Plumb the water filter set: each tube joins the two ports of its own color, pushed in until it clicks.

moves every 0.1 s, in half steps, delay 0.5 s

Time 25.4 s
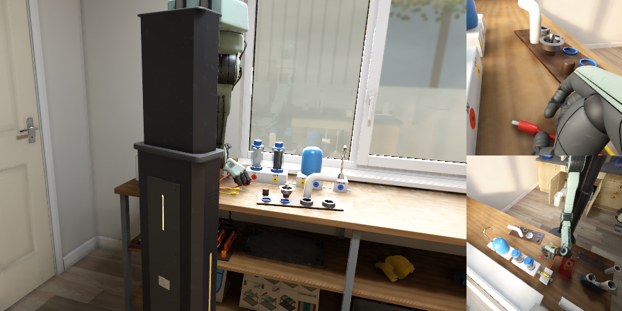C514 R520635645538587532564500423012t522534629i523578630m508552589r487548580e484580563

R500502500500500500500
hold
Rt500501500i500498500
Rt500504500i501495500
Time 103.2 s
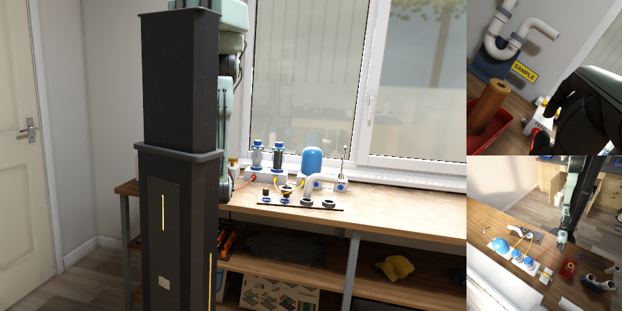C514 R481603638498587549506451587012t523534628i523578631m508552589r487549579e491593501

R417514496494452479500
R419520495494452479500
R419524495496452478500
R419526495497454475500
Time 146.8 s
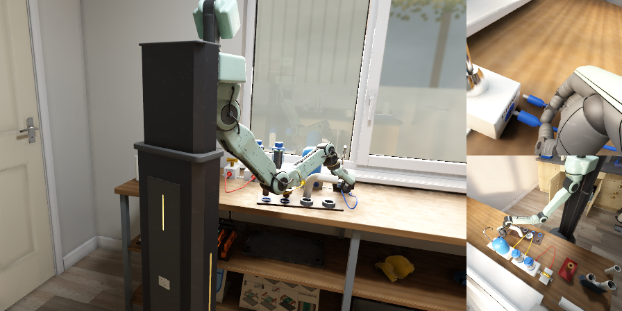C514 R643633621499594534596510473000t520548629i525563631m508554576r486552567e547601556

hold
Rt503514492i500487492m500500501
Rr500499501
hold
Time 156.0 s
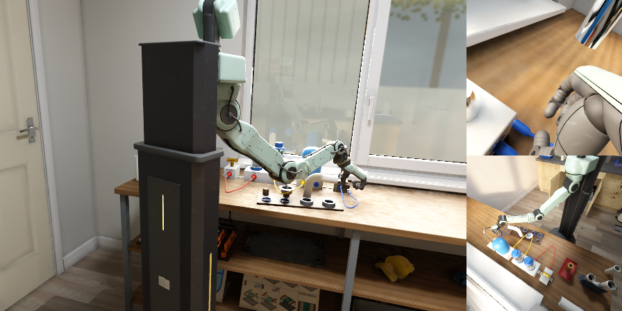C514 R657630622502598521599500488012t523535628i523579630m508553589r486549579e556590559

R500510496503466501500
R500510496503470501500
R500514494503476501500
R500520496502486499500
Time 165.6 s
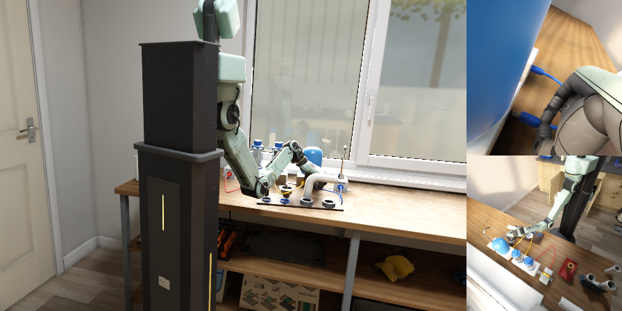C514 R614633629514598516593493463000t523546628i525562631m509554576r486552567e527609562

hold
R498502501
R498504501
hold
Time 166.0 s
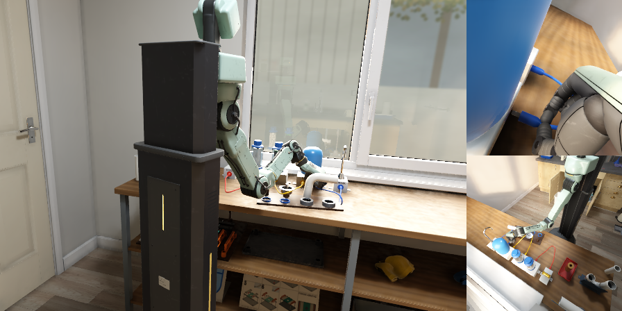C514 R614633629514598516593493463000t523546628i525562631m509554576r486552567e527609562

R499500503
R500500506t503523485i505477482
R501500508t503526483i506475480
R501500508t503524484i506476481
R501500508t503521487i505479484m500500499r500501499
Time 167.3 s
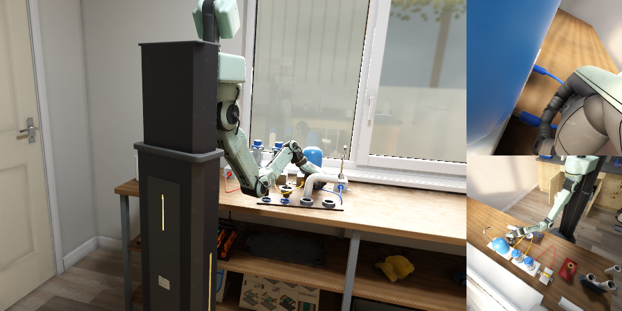C514 R614634631514598516593493463000t523547628i525562631m509554575r486552567e528609563

hold
hold
hold
R502504499
R504504499
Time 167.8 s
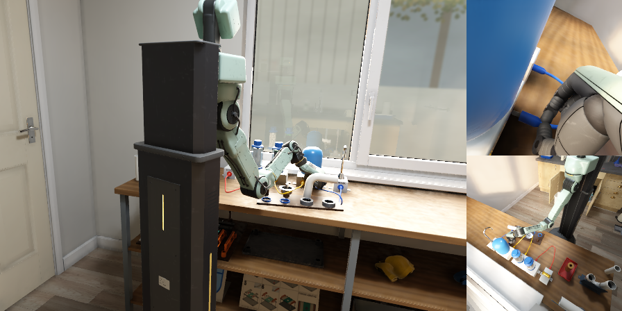C514 R613634630514598516593493464000t523547628i525561631m509554576r486552567e527609562

R503502501t503524484i506476481
R501500504
R500500506t504525483i506475480
R501500508t503522486i505478483m500500499r500501499
R501500508t502519489i504481487
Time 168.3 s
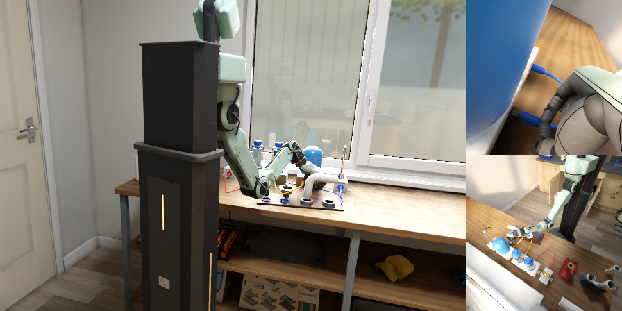C514 R613634630514598516593493464000t523547628i525561631m509554576r486552567e527609562

R501500508t501515492i503484490m500501498
Rt502516491i504483489m500501500
R503500507t502519488i504480486
Rt503522486i505478483m500499501
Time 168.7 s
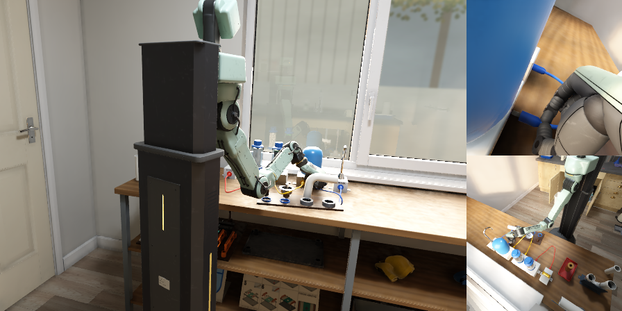C514 R614635630514598516593493464000t523547628i525561631m509554576r486552567e527609563

Rt504524484i506476481r500499501
Rt504526482i506474479
hold
Ri506475480
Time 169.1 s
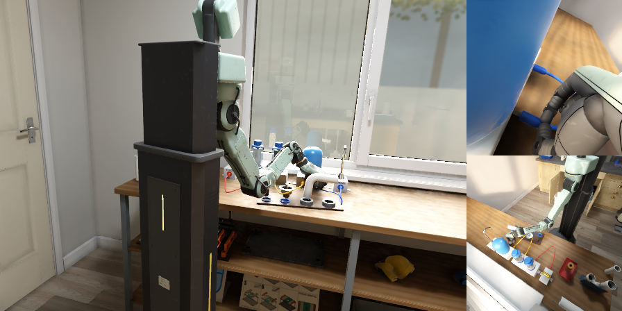C514 R614635630514598516593493463000t523546629i525562631m509555574r486553566e528609563

R499498503
R496498495
R493496492
R493494494
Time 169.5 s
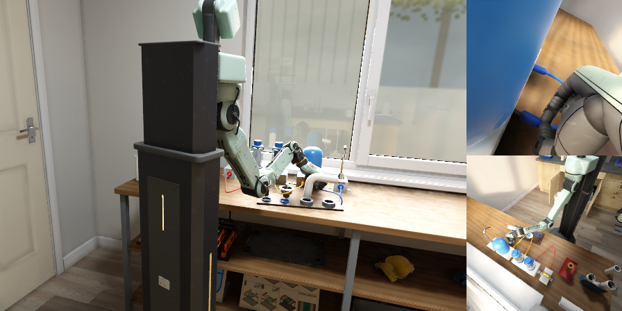C514 R614635630514598516593493463000t523547628i525561631m509554575r486552567e528609563

R496494500
R498498501
hold
hold
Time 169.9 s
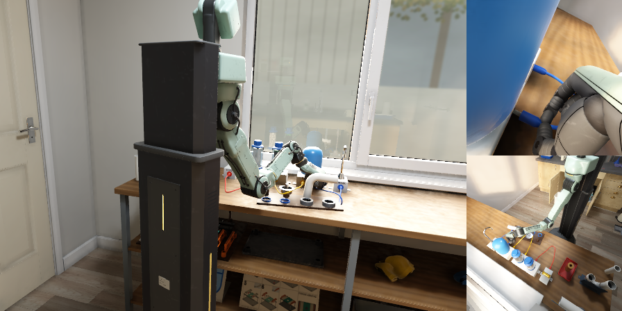C514 R614634630514598516593493463000t523547628i525562631m509554575r486552567e527609563

hold
hold
R498498501
R495496504
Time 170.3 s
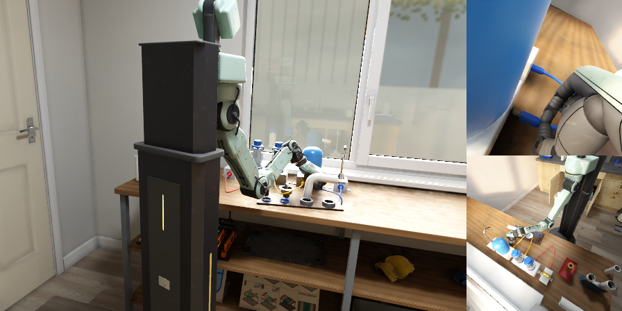C514 R613633630514598516593493464000t523547628i525562631m509554575r486552567e527609562

hold
R500500504
R502500506t504523485i506477482
R503500507t504526483i506475480
R501500508t503522486i505477483r500501499
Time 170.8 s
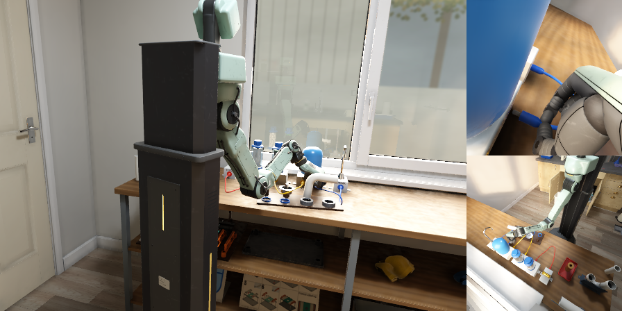C514 R613633630514598516593493464000t523547628i525562631m509554575r486552567e527609562

R501498508t503519489i505481486m500501498r500501498
Rt502515491i504484489
Rt502515492m500501499
Rt502517490i504482488m500500501r500500501
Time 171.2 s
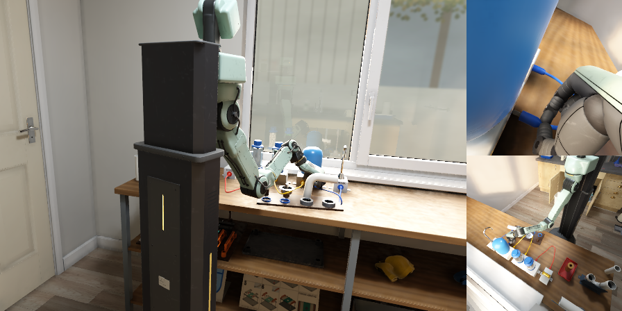C514 R613633631514598516593493464000t523547628i525562631m509554575r486552567e527609563

Rt503520487i505480485
R500500504t504523485i506477482
R504500509t504526482i506475479m500499501
R506498517i506475480
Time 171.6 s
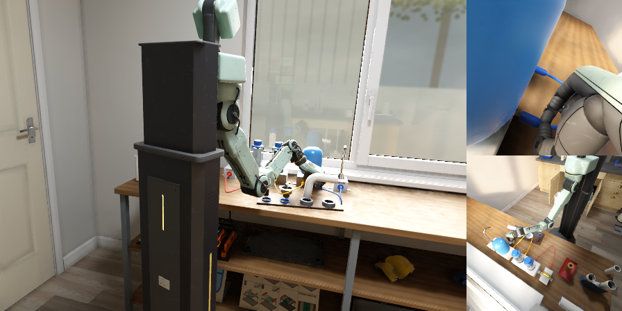C514 R613633631514598516593493463000t523547628i525561631m509555573r486552566e527608564

R506498521
R506498526500500500500t504525483
R505498528
R504498533
R506498536
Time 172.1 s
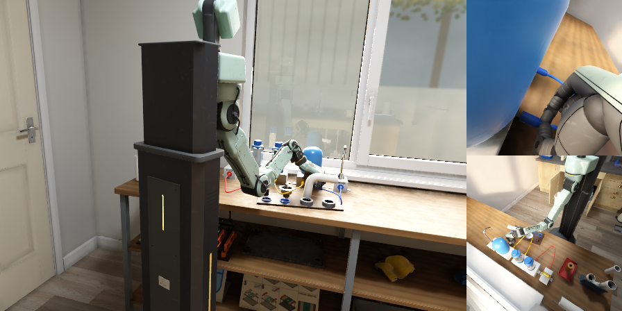C514 R613633632514598516593493463000t523547628i525562631m509554575r486553567e528608564

R505498541
R504498543
R505498545
R505498547
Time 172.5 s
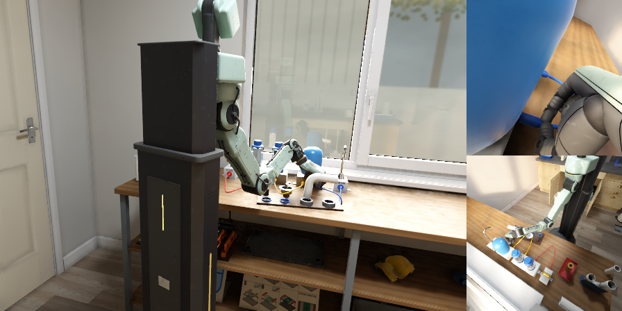C514 R614633633514598516592493463000t521549627i525562630m509554575r486553567e529607565

R503498546
R498500529
R497502514
R497504508i507473479r500499500
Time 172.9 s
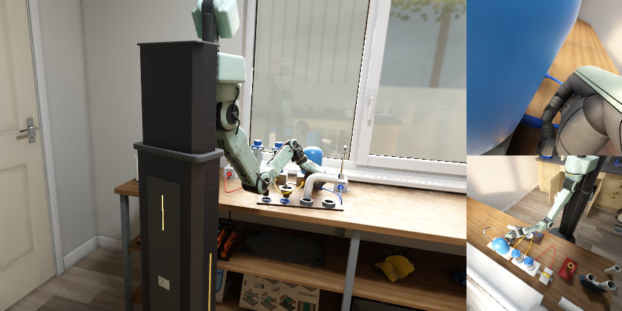C514 R614633633514598516592493462000t520549627i525562631m509554575r486553567e529606566

R495504504
R495504504
R498502505i506474479
R500500504
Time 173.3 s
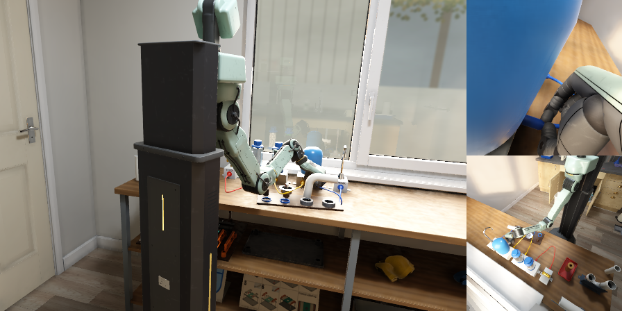C514 R614632633514598517592493462000t518550627i525563631m509554575r486553567e529606566

hold
hold
R499498509
R501498513
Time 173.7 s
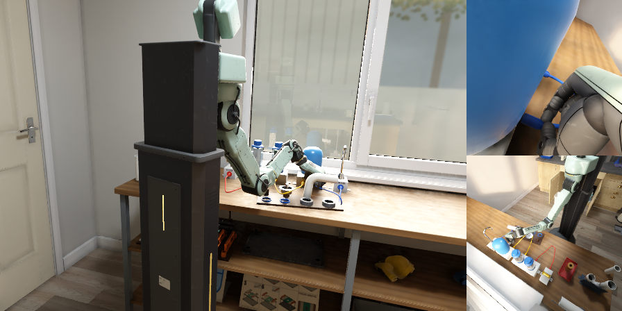C514 R614633633514598517593493463000t519549627i525562631m509554575r486552567e528607565

R501498515
R501498519
R500498523
R501498525
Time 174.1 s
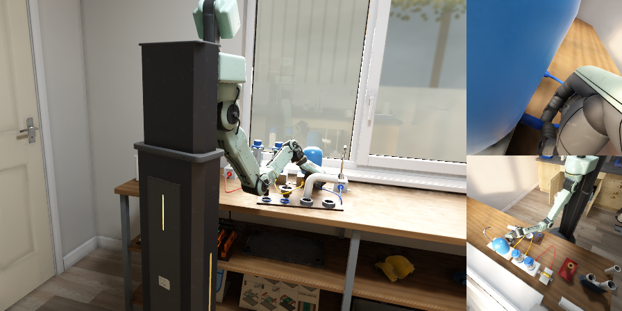C514 R614633633514598516593493463000t519549627i525561630m509554575r486552567e528607565

R501498525
Rt508523485
R499498526
hold
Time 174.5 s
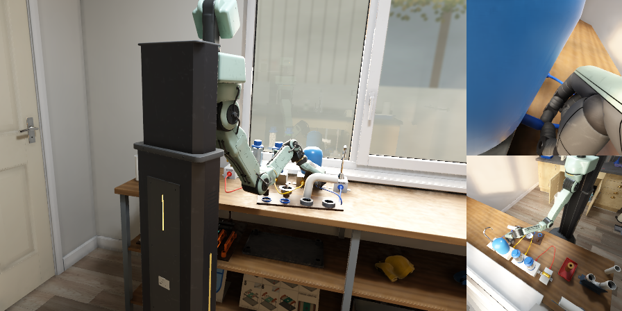C514 R614633633514598516592493462000t519549627i525561631m509554575r486552567e529606566

hold
R500496528
R498494529
R500494528
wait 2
R498492529
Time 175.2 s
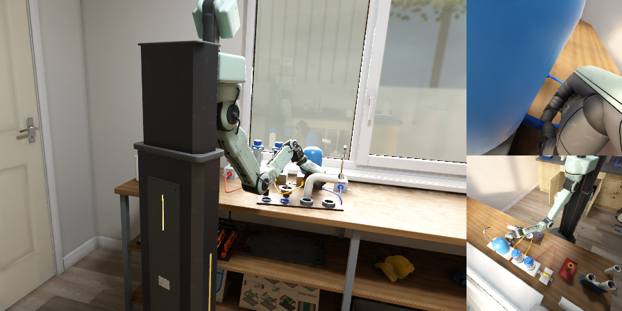C514 R614633633514598516592493462000t519550627i525562631m509554575r486552567e529606566

R497490531
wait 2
R496490534
R495488536
hold
R495488536
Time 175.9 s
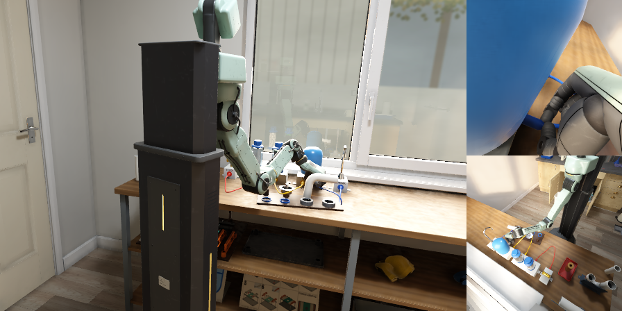C514 R614633633514598516592493462000t519550627i525562631m509554575r486552567e529606566

hold
hold
R496488540
R497488542
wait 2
R495488532
